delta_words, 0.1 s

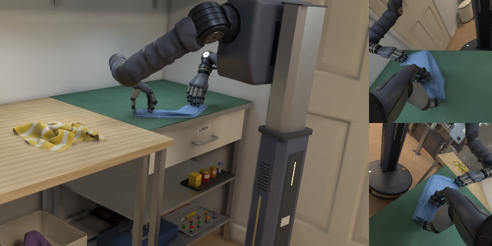R 119 514 2100, -1 100 -4, -37 -4 -93, 50, tips 15 14 125, 21 79 126, 4 79 125, -13 80 122, -28 82 109. L -126 514 1885, 3 100 1, -96 3 -28, 50, tips 15 -14 125, 21 -80 125, 4 -79 125, -13 -80 121, -27 -82 109. Base. Camera 1336, 3 28 96, 100 -9 0

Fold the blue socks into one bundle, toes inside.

R down 12 tipaway 0t500500500i500500500m500500500r500500500l500500500 L down 12 tipaway 0t500501500m500500500l500500500 B500500500
